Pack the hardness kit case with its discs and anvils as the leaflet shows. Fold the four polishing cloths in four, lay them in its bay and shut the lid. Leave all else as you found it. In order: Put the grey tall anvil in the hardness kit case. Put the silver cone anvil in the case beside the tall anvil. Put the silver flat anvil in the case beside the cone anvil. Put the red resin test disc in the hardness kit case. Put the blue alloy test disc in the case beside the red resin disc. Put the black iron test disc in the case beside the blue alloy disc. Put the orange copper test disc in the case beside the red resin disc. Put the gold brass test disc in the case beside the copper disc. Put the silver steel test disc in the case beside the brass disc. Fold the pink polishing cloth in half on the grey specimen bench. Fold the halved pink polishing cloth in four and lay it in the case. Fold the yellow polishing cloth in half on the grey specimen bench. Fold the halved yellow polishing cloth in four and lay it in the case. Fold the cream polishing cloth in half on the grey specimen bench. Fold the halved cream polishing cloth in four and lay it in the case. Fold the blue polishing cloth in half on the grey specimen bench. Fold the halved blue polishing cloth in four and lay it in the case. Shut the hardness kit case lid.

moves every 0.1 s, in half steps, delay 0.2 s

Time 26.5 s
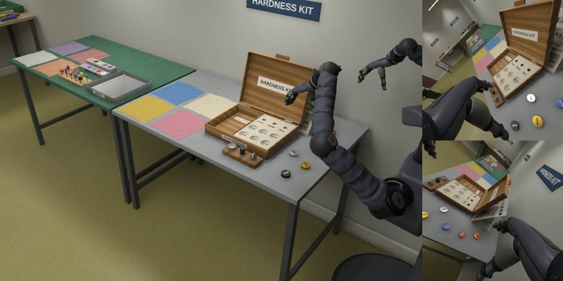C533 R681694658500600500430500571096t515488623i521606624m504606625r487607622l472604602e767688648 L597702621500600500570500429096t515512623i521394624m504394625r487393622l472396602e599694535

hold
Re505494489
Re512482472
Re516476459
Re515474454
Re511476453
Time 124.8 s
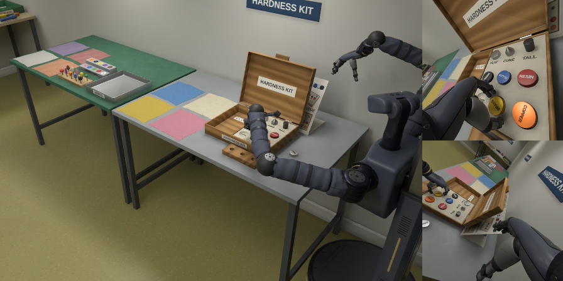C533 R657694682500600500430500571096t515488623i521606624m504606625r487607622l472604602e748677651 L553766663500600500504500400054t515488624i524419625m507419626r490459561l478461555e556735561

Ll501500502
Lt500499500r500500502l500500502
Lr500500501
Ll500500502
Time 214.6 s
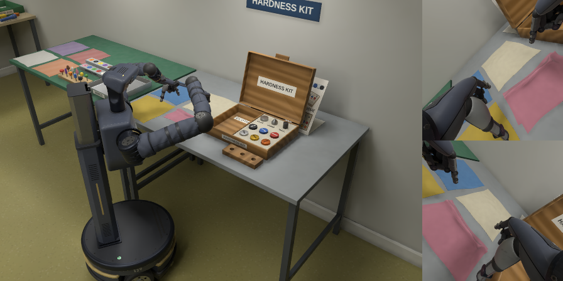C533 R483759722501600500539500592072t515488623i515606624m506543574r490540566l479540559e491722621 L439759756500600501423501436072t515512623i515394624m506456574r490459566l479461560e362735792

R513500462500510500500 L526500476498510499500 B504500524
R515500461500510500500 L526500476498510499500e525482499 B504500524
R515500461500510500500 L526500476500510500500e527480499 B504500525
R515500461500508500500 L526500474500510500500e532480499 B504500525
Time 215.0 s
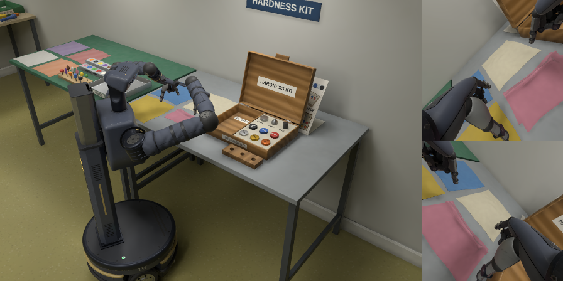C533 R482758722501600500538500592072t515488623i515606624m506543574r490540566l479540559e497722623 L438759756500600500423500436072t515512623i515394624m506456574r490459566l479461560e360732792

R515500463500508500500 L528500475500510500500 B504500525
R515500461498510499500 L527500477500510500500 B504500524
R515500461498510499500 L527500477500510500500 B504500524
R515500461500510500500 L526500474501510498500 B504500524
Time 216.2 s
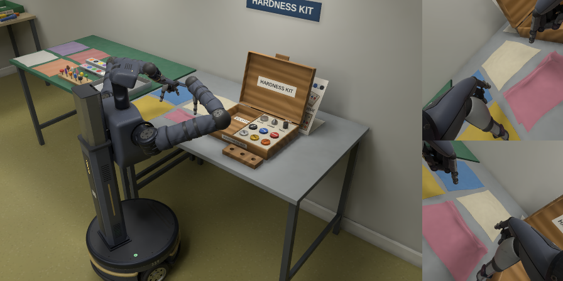C533 R483758722501600501538499592072t515488623i515606624m506543574r490540566l479540559e511722628 L439759755500600501423500436072t515512623i515394624m506456574r490459566l479461560e356722789

R511500468500508500500 L523498479498508499500 B503500519
R511500468500508500500 L521500479500508500500 B503500517
R513500470500508500500 L522500481501508498500 B503500516
R512500472500508500500 L521500483501508498500 B502500515
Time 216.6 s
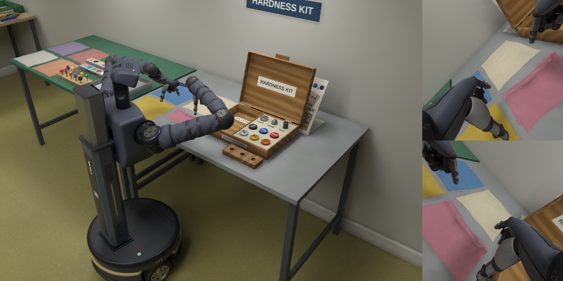C533 R483759721501600500538499592072t515488623i515606624m506543574r490540566l479540559e515723629 L439759755500600500423500436072t515512623i515394624m506456574r490459566l479461560e355720788

R510498474500506500500 L517500484500506500500 B502500515
R509498476500506500500 L515500485500506500500 B502500513
R509500477498506499500 L516500486500506500500 B502500512
R510500480498506499500 L516500488500506500500 B502500510
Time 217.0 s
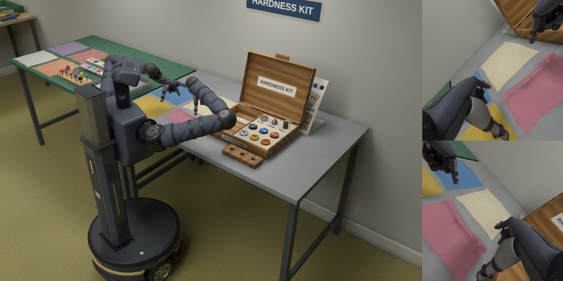C533 R483758721501600501539499592072t515488623i515606624m506543574r490540566l479540559e516724630 L440759755500600500422500437072t515512623i515394624m506456574r490459566l479461560e355719787

R509500482500504500500e498496479 L513500489500504500500 B502500509
R507500483500504500500 L512500489500504500500 B501500508
R504500485500504500500 L511500491500504500500 B501500507
R505500489 L509500492 B501500506
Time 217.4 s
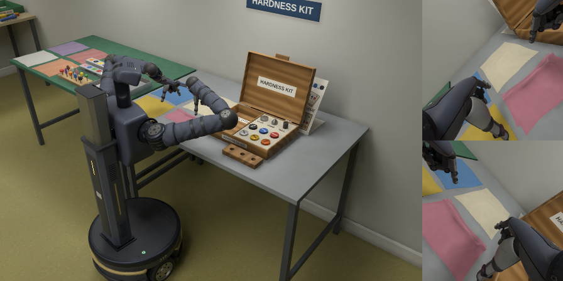C533 R484759720501600500540499592072t515488623i515606624m506543574r490540566l479540559e518724630 L440759755500600500422500438072t515512623i515394624m506456574r490459566l479461560e355718787

R505500491500502500500 L508500494500502500500 B501500504
R505500491 L507500496500502500500
R504500493500502500500 L505498495500502500500 B500500501
R504500495 L505498497500502500500
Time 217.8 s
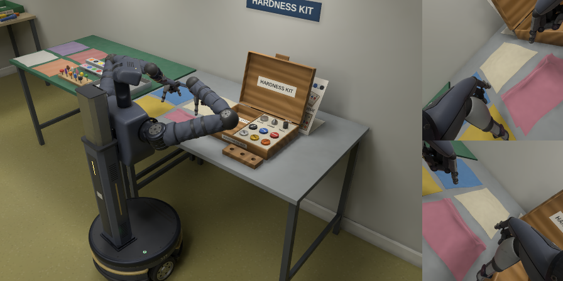C533 R484759719501600500540499592072t515488623i515606624m506543574r490540566l479540559e519724630 L441759754500600500422500438072t515512623i515394624m506456574r490459566l479461560e356718786

R501500496500502500500 L502500499
R501500498 L502500499
L501500498
hold
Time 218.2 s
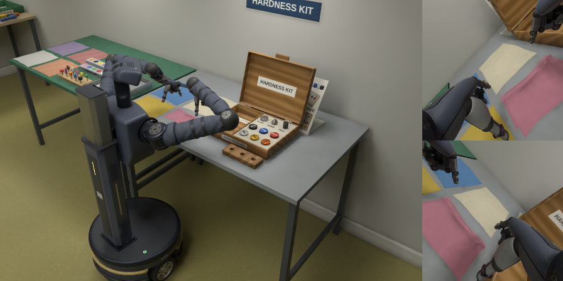C533 R485759718501600500541499591072t515488623i515606624m506543574r490540566l479540559e519725629 L442759754500600500421500439072t515512623i515394624m506456574r490459566l479461560e357717786

hold
R499500502500496500500t500502501i500498501 L499500496500504500500t500493502i500502501
R500500506499490502500t500510502i500490502 L498502491502510501500t500485502i500510502
R501502511499482502500t500512501i500489501 L498502487502518501500t500485501i500511502
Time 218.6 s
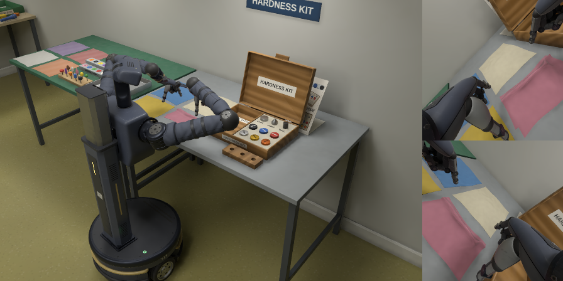C533 R485759718501600500541499591072t515488623i515606624m506543574r490540566l479540559e519725629 L442759753500600500421500439072t515512623i515394624m506456574r490459566l479461560e357717786

R501504513501476502500t500513501i500487501 L497502482502524501500t500490499i500513500
R500504515501474504500i500488500 L495502480504528501500t500492499i500511500
R499502516501472504500i500488500 L496504476504530501500t500488500i500510500
R499504516501468504500t500502498i500489500 L496504476502532501500t500486500i500512500
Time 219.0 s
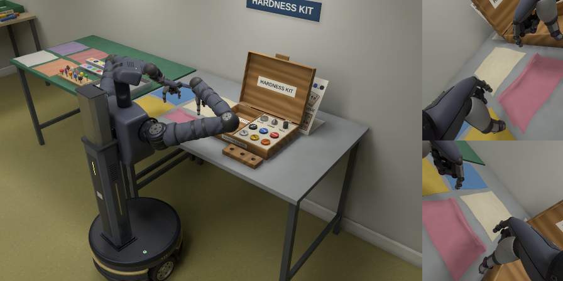C533 R485759721499600500528500596050t515502627i515591626m506543574r490540566l479540559e519727629 L442759750500600502413501451047t515495624i515410626m506456574r490459566l479461560e356718787

R499504516501468504500t500507499i500489500 L496504476502532501500t500488500i500511500
R499504518501470504500t500509500i500495500 L496504476504532501500t500502500i500503500
R499504518501470504500t500511500i500495500 L496504476504532501500t500495499i500506499m500500499r500500499l500500499
R497506518501470504500t500510500 L498504477504532501500t500499500i500504500m500501500r499500500l500501500
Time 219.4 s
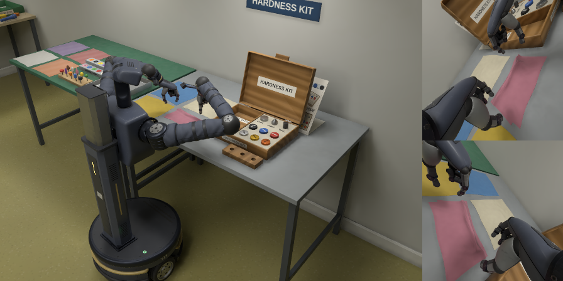C533 R485760725495600500502500600035t515510625i515576626m506543574r490540566l479540559e521731630 L441760744500600505403501477027t515482624i515423626m506456574r490459566l479461560e355721788

R495506517499470504500t500500499i500496500 L500504477502532501500t500497500m500501500l500501500e500504500
R493506517499468504500t501508499i501487498m500500498r500500498l500500499 L504506478502532501500t500495499i500506499m500500499l500500499
R491506518498468506500t500501500i500498500m500500501r500500501l500499500e502510523 L506506479504530501500t501486497i501515497m500500497r500500497l500499498
R488508520498470506500t500509499i500494498m500500499r500500499l500500499e500508529 L510508478504530499500t500498500i500503500m500499500r501500500l500499500
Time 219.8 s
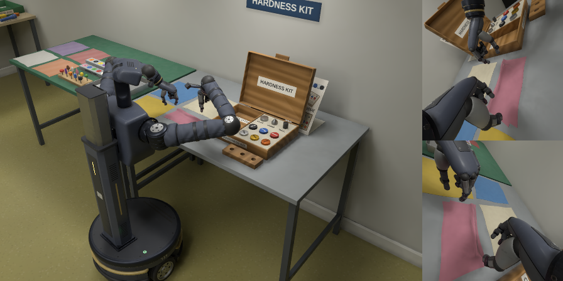C533 R484761728493600498482501598026t515517624i515572626m506543574r490540566l479540559e521734633 L441761740500600508400500498023t515480624i515427626m506457574r490460566l479461560e355723788

R484510520498470506500t500501500i499506500m500500501r500500501l500500501e500514535 L515508475505532497500t500504501i500495501l500500501
R477512521498470506500e499516541 L521512477505532497500r500500502
R476512520496470505500e496512543 L525512478505530497500m500500501
R474514520496470505500i500502501e494510542 L527514479505530497500
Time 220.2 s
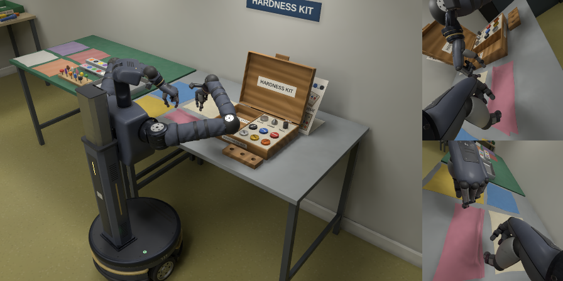C533 R481763732489599495459500591018t515523624i515569624m506543573r490540565l479539559e521736640 L444763735503599511402501522018t515476624i516430625m506456573r490460566l478461559e358724789

R471514521496470505500 L529512479505532495500
R471512521496470505500 L529512479505532495500
R474512520498470506500 L528514481505530497500
R479514517498470506500 L526514482505530497500
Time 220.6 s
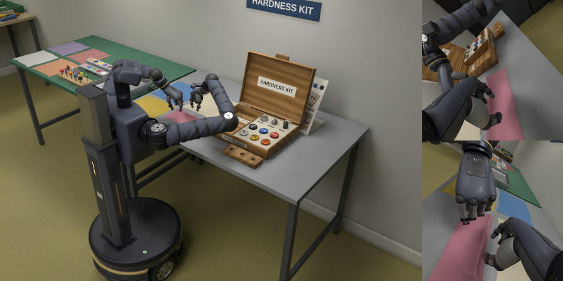C533 R474766737487599489437501578022t515522624i515573626m506543574r490540566l479539560e519740653 L451766730509599514412502547021t515478624i516428625m506456574r490460566l478461560e367728789

R481516515496472505500 L521516485505528497500
R484528512497482503500 L515528490503518497500
R487540509 L510540493501508498500
R495538503 L506538493e508512500
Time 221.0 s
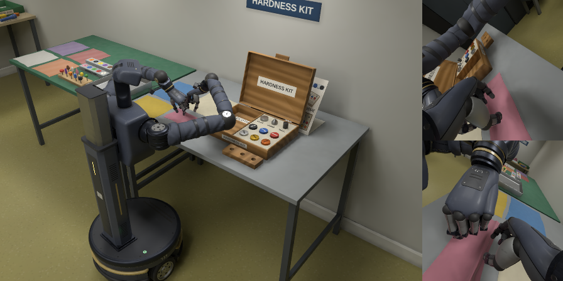C533 R470769740486598484424500565022t515522624i515573626m506543574r490540566l479539560e517743660 L456769727513598515422501562021t515478624i516428625m506456574r490460566l478461560e372731789

R498526499 L501528496
R500514500 L498514499
hold
R500500500
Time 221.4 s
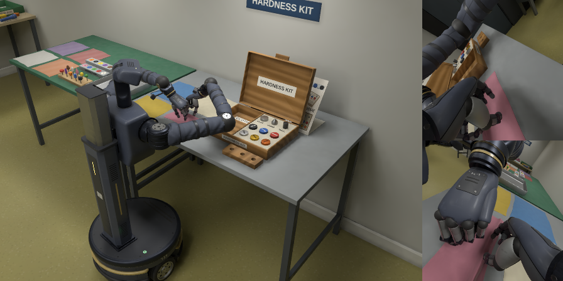C533 R469776741486598484423500564022t515522624i515573626m506543574r490540566l479539560e517746661 L457777726514598515423501564021t515478624i516428625m506456574r490460566l478461560e374734789

hold
hold
hold
R500500500 L500502500
R499502498 L500504500
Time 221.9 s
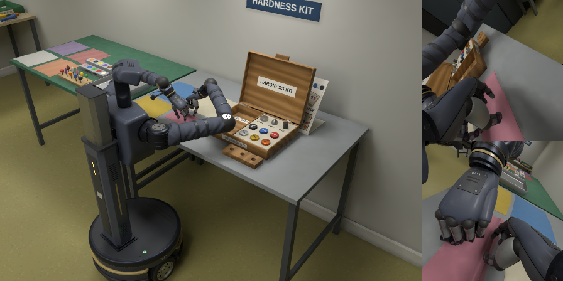C533 R469777741486598484423500564022t515522624i515573626m506543574r490540566l479539560e517747661 L457777726514598515423501564021t515478624i516428625m506456574r490460566l478461560e373734789

R497506497 L498506499
R497508497 L498508499
R497510497 L498510499
R497512497 L498512499
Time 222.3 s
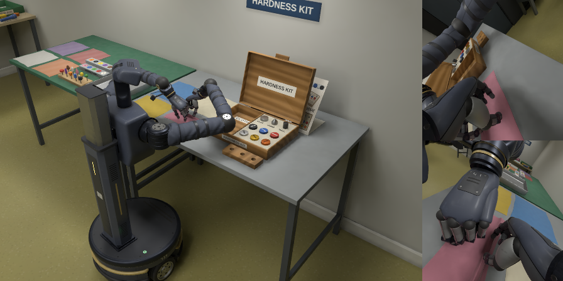C533 R468778740486598484423500564022t515522624i515573626m506543574r490540566l479539560e517748661 L456778726514598515423501564021t515478624i516428625m506456574r490460566l478461560e373735790

R499512498 L498512499
R501512498 L500510500
R500508500 L501506498
R500506500 L501504498
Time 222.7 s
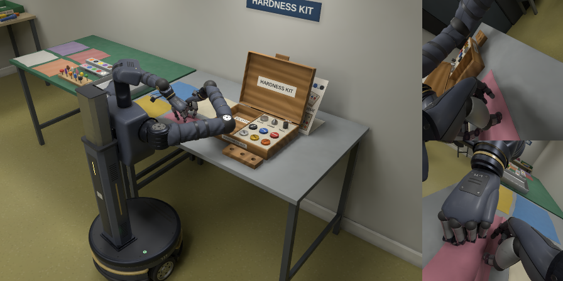C533 R468780740486598484423500564022t515522624i515573626m506543574r490540566l479539560e517749660 L456780726514598515423501564021t515478624i516428625m506456574r490460566l478461560e373736790

Li499499500
Rt499499501 L500504500
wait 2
Lt501500501
Rt499505500i499494500 Lt501496500i500504500
Ri500494500
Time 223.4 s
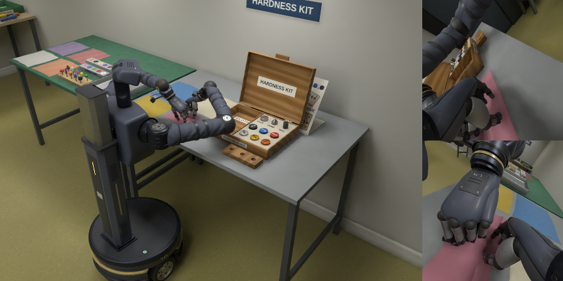C533 R468780740486598484423500564021t516522625i515573626m506543574r490540566l479539560e517749660 L456780726514598515423501564022t514479624i515428625m506456574r490460566l478461560e374736790

Rt500506500i500494500 Lt500495500i500505500
Rt499506500i500493500 Lt501496500i500505500
Rt499506500i500494500 Lt501496500i500505500
Rt499506500i500493500 Lt501496500i500505500
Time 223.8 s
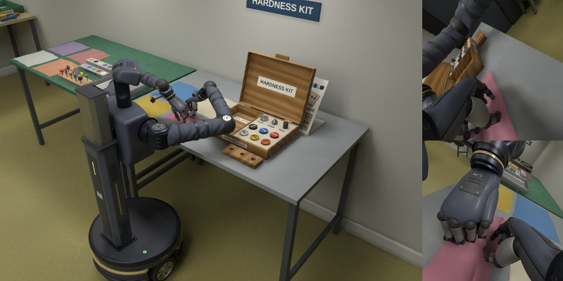C533 R468780740486598484423500564014t516526625i515567626m506543574r490540566l479539560e517749660 L456780726514598515423501564016t514476624i515432625m506456574r490460566l478461560e374736790

Rt500506499i501493499 Lt501496500i501505500
Rt499506499i501493499 Lt501495500i501505500
Rt499506500i501494500 Lt501495500i501506500
Rt499504500i500495500 Lt501495500i501506500
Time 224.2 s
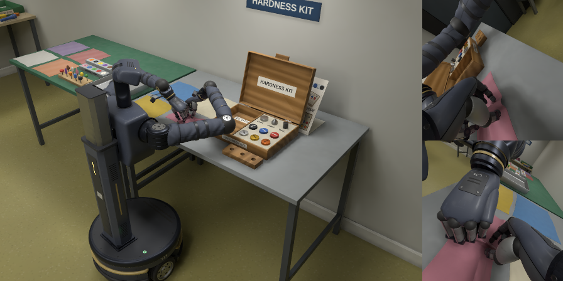C533 R468780740486598484423500564003t516533625i516559626m506543574r490540566l479539560e517749660 L456780726514598515423501564010t514472624i515437626m506456574r490460566l478461560e374736790

Rt499505500i501494500 Lt501495500i501506500
Rt499507499i501493499 Lt500495500i500506500
Ri501493498 L499506502501500502500t500495500i500507500
Rt499507498i501493498 Lt500494500i501508499
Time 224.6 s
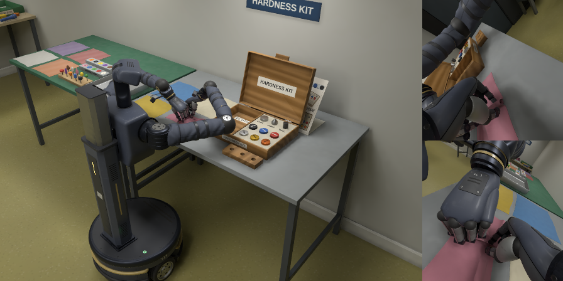C533 R468780740486598484423500564000t516536625i516554626m506543574r490540566l479539560e517749660 L456780726515598515423502564001t515466625i516443626m506456574r490460566l478461560e374736790

Rt501517494i503483494m500500498r500500498l500500498 Lt500494500i501508498
Rt502526489i505474488m500500497r500500497 Lt500493499
Rt502529487i505472486m500500497l501500497 Lt501492497i501509497r500500499
Rm500500497r500500497 Lt502482493i503519492m500500497r500500497l501500498
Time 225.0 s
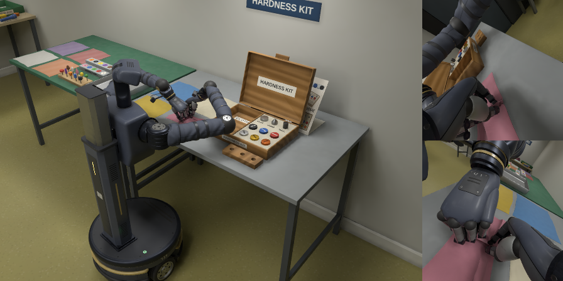C533 R468780740487598484423500564000t517537625i517552626m506543572r490540564l479539558e517749660 L456780726514598516423501564000t514463625i516447626m506456574r490460566l478461560e374736790

Rm500500497r500500497l501501497 Lt503473489i505528487
Rm500500497 Lt503471488i504529486m500500497r500500497l501499497
Rm500500497r500500497l500500498 Lm500500497r500500497
Rm500500497l500500498 Li504528486m500500497r500500497l501500498
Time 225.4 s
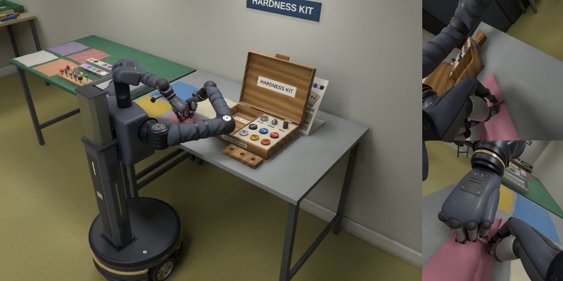C533 R468780740486598484423500564000t516538625i517553626m506543569r491540561l479540555e517749660 L456780726514598516423501564000t515463625i518448626m506456571r490460564l479461558e374736790

Rm500500497r499501497l500500498 Lm500500497r500500497l500500498
Rm500500497l500501498 Lm500500497r500500497l500500498
Rm500501498l500501498 Lm500500497l500500498
R500504500r500501498 L500504500m500500497r500499497l500499498
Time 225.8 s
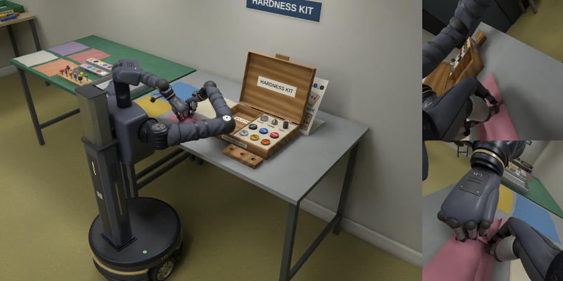C533 R468780740486598484423500564000t516538625i517553626m506543564r490541558l479540553e517749660 L456780726514598516423501564000t514463625i517449625m506456567r490460560l479460554e374736790

R500500500m500501499l500501499 L500500500m500500497l500499498
R502492501m500501499r500501499 L500494500m500499498l500499498
R500484500r500502499 L500486500r500499499
R500478500e499482502 L500478500m500499499l500499499e500496500
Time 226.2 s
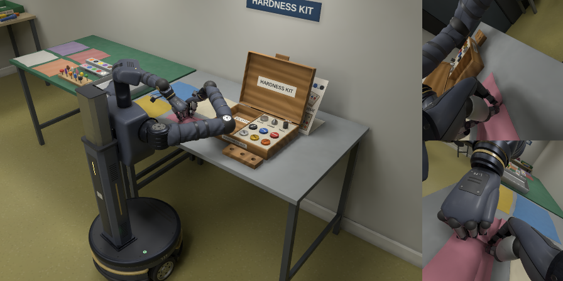C533 R468780740486598484423500564000t516538625i517553626m506544563r490542556l478542551e517749660 L456780726514598516423500564000t514463625i517449626m506456564r490459557l478459552e374736790

R500474500 L500474500r499499499e499484498
R500474500 L500474500r499499499
R498476499 L500476500
R500480500 L500480500r500499500
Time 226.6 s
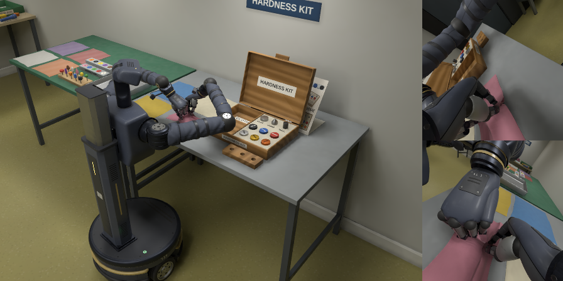C533 R468775740486598484423500564000t516538625i517553626m506545563r490543555l478542551e517746661 L456775726514598516423500564000t514463625i517449626m506455563r490458556l478458551e374734789

R500486500 L500486500
R500492500 L500490500
R500496500
hold
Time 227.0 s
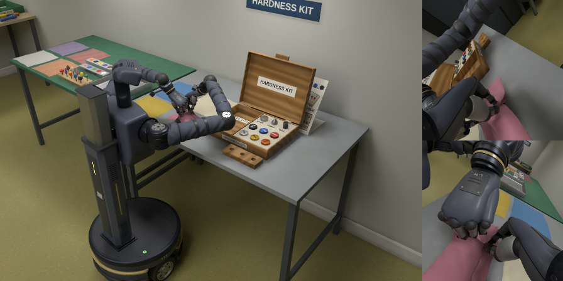C533 R468771740486598484423500564000t516538625i517553626m506545563r490543555l478542551e517744661 L456771726514598516423500564000t514463625i517449626m506455563r490457556l478458551e374731789

hold
R500492500 L500494500
R500482500 L501484498
R500470500 L501470498
R500462500 L500460500
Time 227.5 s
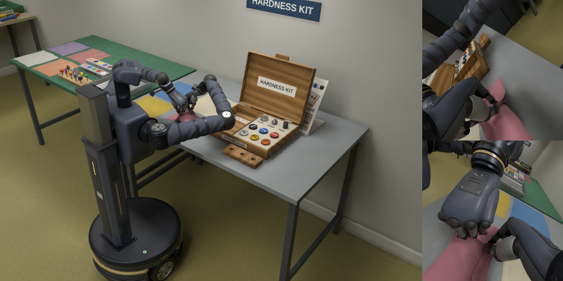C533 R468771740486598484423500564000t516538625i517553626m506545563r490543555l478542551e517744661 L456771726514598516423500564000t514463625i517449626m506455563r490457556l478458551e374731789

R498454499 L500452500
R498450499e495466505 L500450500
R500448500e493468509 L500448500
R502448499e493474510 L502448499
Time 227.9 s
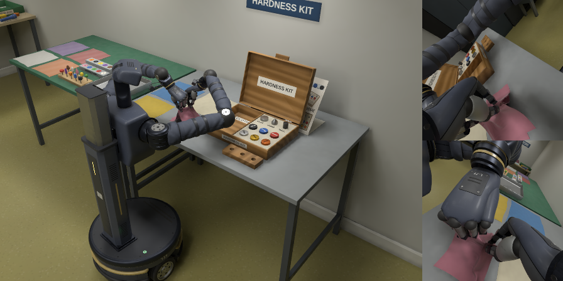C533 R468763740486598484423500564000t516538625i517553626m506545563r490543555l478542551e516740662 L456762726514598516423501564000t514463625i517449626m506455563r490457556l478458551e374727788

R507450498e494476507 L507448496
R512450493e494470498 L512450493
R519452491e496476501 L519452491
R524456488e497478495 L524458488
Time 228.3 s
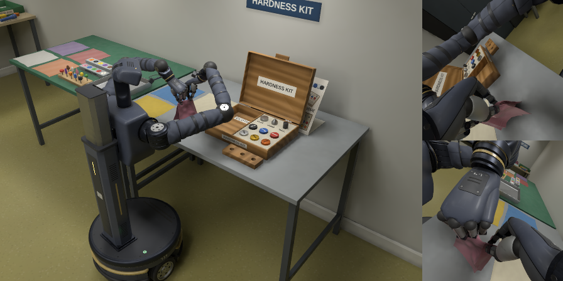C533 R469750740486598484423500564000t516538625i517553626m506545563r490543555l478542551e515732663 L457750726514598516423501564000t514463625i517449626m506455563r490457556l478458551e376721785

R531462486e500482494 L531462486
R536466483e500486492 L536466483
R538470484 L538468482
R540472482 L540472482
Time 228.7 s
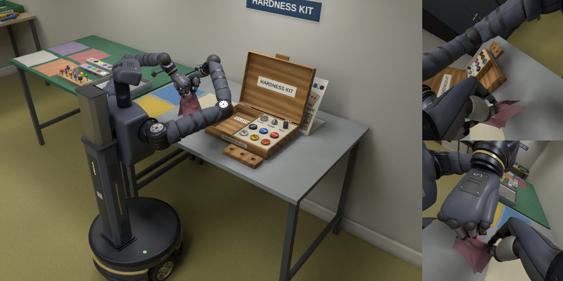C533 R474742737486598484423500564000t516538625i517553626m506545563r490543555l478542551e514729662 L462742724513598516423500564000t514463625i517449626m506455563r490457556l478458551e381717783

R543474481 L543476481
R543480479 L543480479e537478471
R544486477 L544486477
R544490475 L544490475
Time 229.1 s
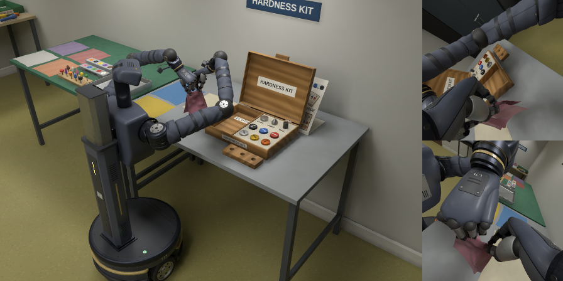C533 R483735734486598484423499564000t516538625i517553626m506545563r490543555l478542551e515727660 L471735720513598516423500564000t514463625i517449626m506455563r490457556l478458551e390713777

R544494475 L544494475
R544498475 L546498476
R546500476e505496483 L546500476
R546500476499498498500 L544500475
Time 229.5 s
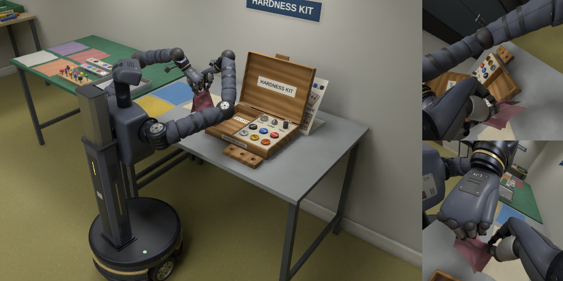C533 R492733728486598484423499564000t516538625i517553626m506545563r490543555l478542551e516727656 L481733715513598516423500564000t514463625i517449626m506455563r490457556l478458551e398710771

R544498475 L544500475
R544498475500500500500 L544500475
R544500475 L544500475e534492460
R544500475 L544500475e527484458
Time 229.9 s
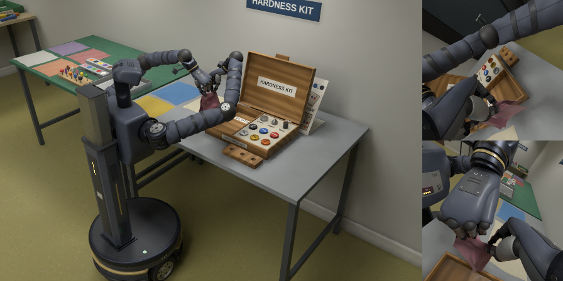C533 R503733723487598484423500563000t516538625i517553626m506545563r490543555l478542551e517727653 L491733709513598516423500564000t514463625i517449626m506455563r490457556l478458551e407710764

R542500477 L542498477e523480457
R537500481 L537498479e520480460
R527500487 L527500485500500500500e513484468
R517498490 L517500490e509490477
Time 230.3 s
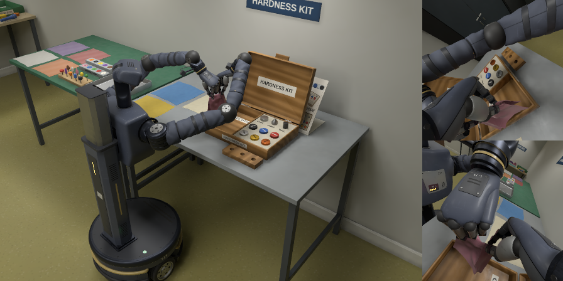C533 R513733718486598484423500564000t516538625i517553626m506545563r490543555l478542551e518727650 L501733704513598516423500564000t514463625i517449626m506455563r490457556l478458551e413707755

R510498495 L507500496e503494488
Le501498498
R498500501
hold
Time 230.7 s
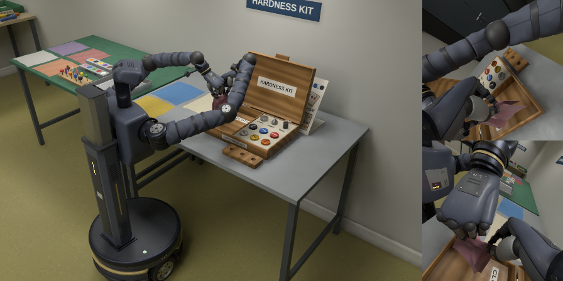C533 R517733715486598484423500564000t516538625i517553626m506545563r490543555l478542551e518727650 L506733702513598516423500564000t514463625i517449626m506455563r490457556l478458551e416705750

hold
R500500500
hold
hold
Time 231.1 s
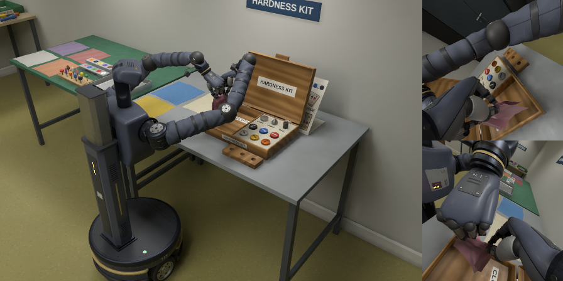C533 R517733716487598484423500564000t516538625i517553626m506545563r490543555l478542551e518727650 L505733702513598516423500564000t514463625i517449626m506455563r490457556l478458551e416704750

hold
R495500505 L497500503
R491500510 L491500508
R485500516 L485498516
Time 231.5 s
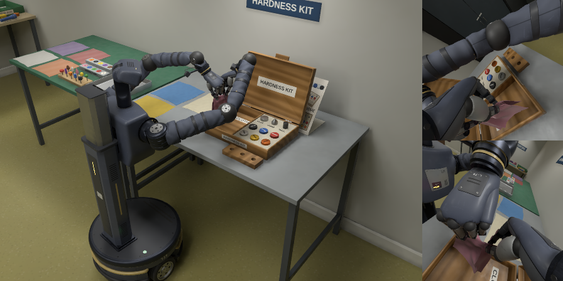C533 R517733716487598484423500564000t516538625i517553626m506545563r490543555l478542551e518727650 L505733702513598516423500564000t514463625i517449626m506455563r490457556l478458551e416705750

R479498521 L479498523
R474498524 L474500524
R472500525 L472500525
R471500527e494494513 L471500527
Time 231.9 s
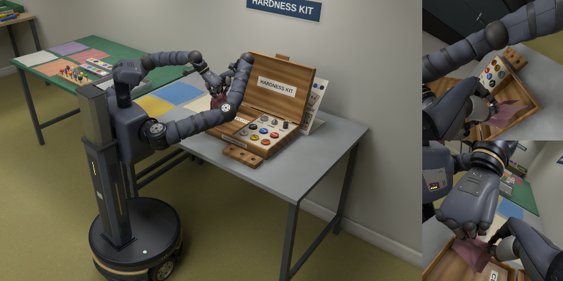C533 R514733719487598484423500564000t516538625i517553626m506545563r490543555l478542551e517727652 L503733705513598516423500564000t514463625i517449626m506455563r490457556l478458551e413705753

R473500528 L473500530
R473500528 L473502528
R473506528 L473504528e472498525
R474512526 L474510526
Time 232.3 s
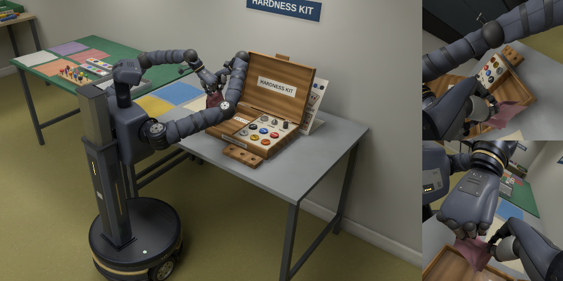C533 R508733724487598484423500564000t516538625i517553626m506545563r490543555l478542551e516726655 L497733711513598516423500564000t514463625i517449626m506455563r490457556l478458551e407705760

R476516524 L476516524
R479522521 L479524521
R484528520 L484528520
R492532514 L492532514
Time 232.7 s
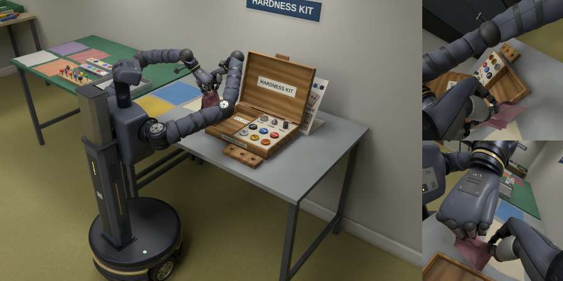C533 R502735730487598484423500564000t516538625i517553626m506545563r490543555l478542551e515727659 L491735716513598516423500564000t514463625i517449626m506455563r490457556l478458551e401706766

R500534506 L500534506
R507536498 L507536498
R515534492 L515534492
R520530487e507510481 L520528487e515506492
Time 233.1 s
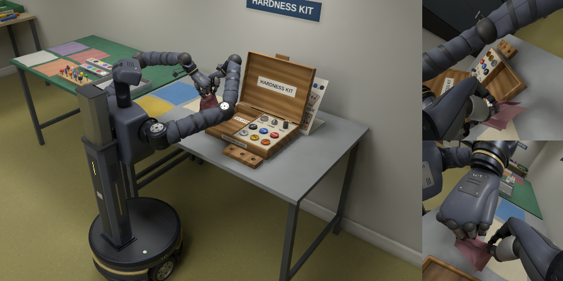C533 R500742733487598484423500564000t516538625i517553626m506545563r490543555l478542551e516731660 L489742720513598516423500564000t514463625i517449626m506455563r490457556l478458551e399709770

R523524484499500498500 L521524483499500498500e517504490
R524518480497500495500 L523520479497500495500e517508492
R525516478495500495500 L525516478495500495500e519510491
R526514476495500495500 L527514479495500495500
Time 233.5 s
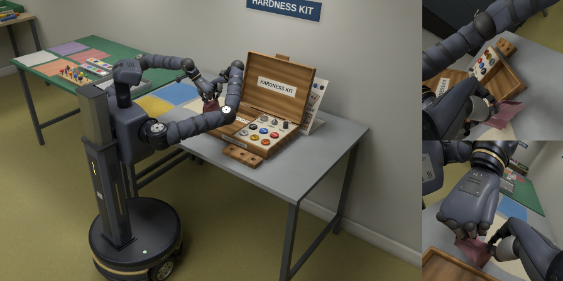C533 R504749731487598483423501564000t516538625i517553626m506545563r490543555l478542551e517733656 L493749717514598516423501564000t514463625i517449626m506455563r490457556l478458551e403711769

R527514477495500495500 L527514477495500495500
R527514479495500495500 L527514477497500495500
R527514479495500495500 L527514479497500495500
R526514476 L525514478495500495500
